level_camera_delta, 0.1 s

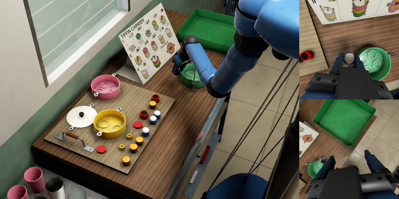R 513 973 1710, -13 91 40, 95 0 31, 94. L 150 1162 1478, -21 94 27, 79 0 61, 35. Base. Camera 2122, 0 68 73, 100 0 0

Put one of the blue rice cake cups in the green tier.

R500500500 L536491537500504500496 B500500500
